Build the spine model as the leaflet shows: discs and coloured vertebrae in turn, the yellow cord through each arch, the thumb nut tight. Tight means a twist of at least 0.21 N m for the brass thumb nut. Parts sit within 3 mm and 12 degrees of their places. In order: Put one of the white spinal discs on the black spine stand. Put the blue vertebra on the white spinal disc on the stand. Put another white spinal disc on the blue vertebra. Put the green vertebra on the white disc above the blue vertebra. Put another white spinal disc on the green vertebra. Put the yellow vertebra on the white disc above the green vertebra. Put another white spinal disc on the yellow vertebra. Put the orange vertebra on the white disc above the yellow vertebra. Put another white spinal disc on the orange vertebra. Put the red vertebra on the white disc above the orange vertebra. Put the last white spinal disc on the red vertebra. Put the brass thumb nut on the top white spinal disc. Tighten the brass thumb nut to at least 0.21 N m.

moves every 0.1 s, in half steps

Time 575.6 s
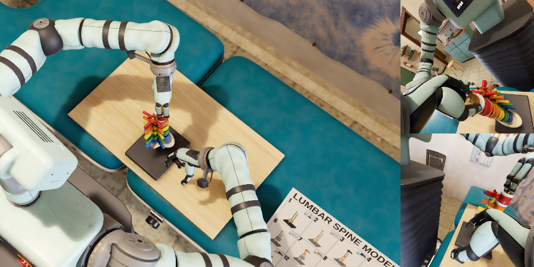C567 R489857370465589470435499576034t512507604i513571605m505536562e533814296 L479833408500600500487500599020t521476604i520441605m504446604e407798438

hold
Lt493487496i499508498m501504498
Lt501500500i500501500m500501500
Lt500501500i500499500m500499500
Lt500501500i500498500m500498500
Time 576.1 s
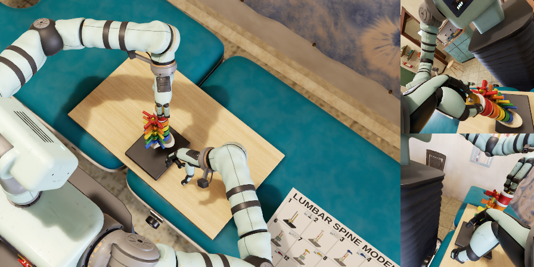C567 R489857370464589470435499576034t512507604i513571605m505536562e533814296 L479833408500600500488500599023t523478604i520440605m504445604e407798438

Lt498501500i500498500m500497500
Lt498502500i500497500m500497500
Lt498504500i500497500m500496500
Li500499500
Lt498504500i500501500
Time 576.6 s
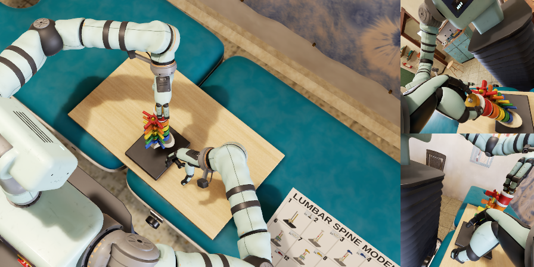C567 R489857370465589470435499576034t512507604i513571605m505536562e533814296 L479833408500600500488500599031t521482604i520437605m504440604e408797438

Lt496502500m501499501
Lt494501500m501499501
Lt494501500m501498501
hold
hold
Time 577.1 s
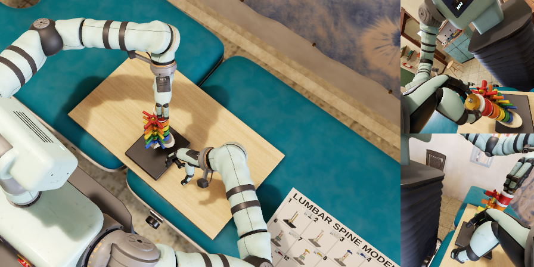C567 R489857370465589470435499576034t512507604i513571605m505536562e533814296 L479832408500600500488500599033t514484604i520438605m505438605e408797438

L496486499t499505500i500494500m501494500
L496474499t499505500
L498466498
L498462500
L498464500
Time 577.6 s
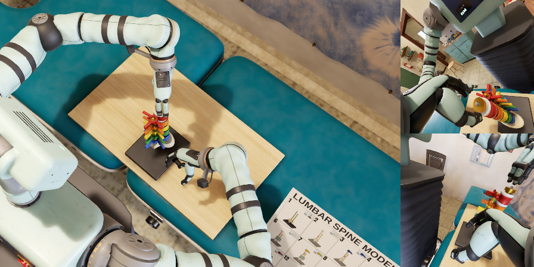C567 R489857370465589470435499576034t512507604i513571605m505536562e533814296 L479825408500600500488500599043t513489604i520432605m506432605e408793439

L498472498
L498482498
hold
hold
hold
R501488496 L494492509500494500500
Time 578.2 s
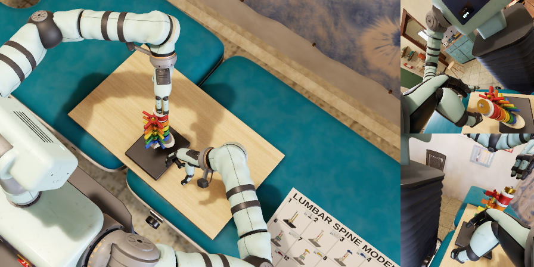C567 R489857370465589470435499576034t512507604i513571605m505536562e533814296 L479822408500600500488500599044t513489604i520432605m506432605e408791439

R506476491 L489486527500484500500
R515460485 L486480550500470500500
R523446481 L484478571500456500500
R531432473498500500500 L488486590500446500500
R536424468 L492498602500438500500
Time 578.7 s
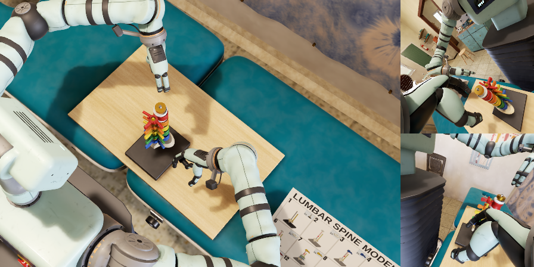C567 R495845366465589470435499576034t512507604i513571605m505536562e536806290 L476819424500600499456501590044t513489604i520432605m506432605e398789444

R536430468 L494518603502436500500
R531442473 L493534597502438500500
R522460479 L484542583502446500500
R514476487 L477544566502456498500
R505486493 L478534543502470498500
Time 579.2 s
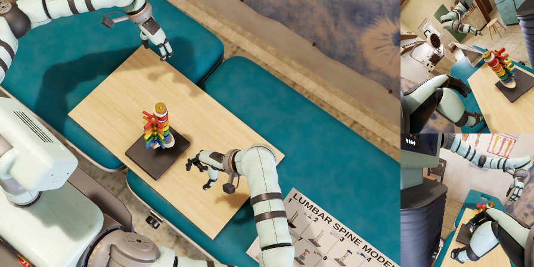C567 R502832359464589470435499576034t512507604i513571605m505536562e538795284 L474828448500600499417500555044t513489604i520432605m506432605e385793446

L480520524500482500500
L488508511
L496500501502498500500
hold
hold
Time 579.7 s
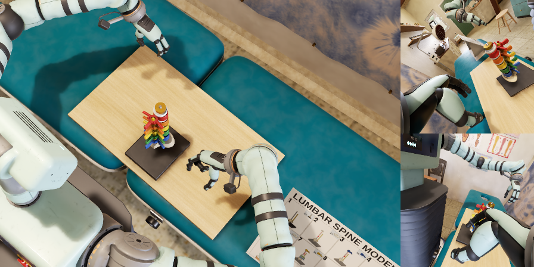C567 R503831359464588470435500576034t512507604i513571605m505536562e539795284 L471831452500600500412500548044t513489604i520432605m506432605e382795446

hold
R498498500500500498500
hold
R498496498
hold
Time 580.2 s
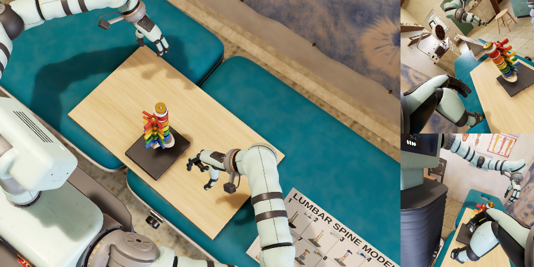C567 R503831359465589470435500576034t512507604i513571605m505536562e539794284 L471831452500600500412500548044t513489604i520432605m506432605e382795446

hold
hold
hold
hold
hold
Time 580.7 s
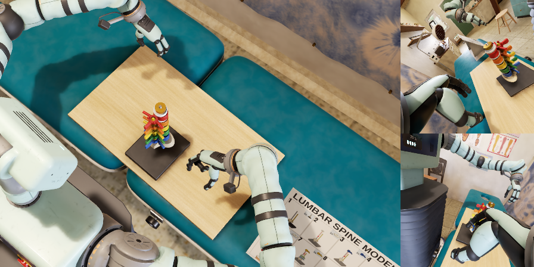C567 R503831359465589470435500576034t512507604i513571605m505536562e539794284 L471831452500600500412500548044t513489604i520432605m506432605e382795446

done
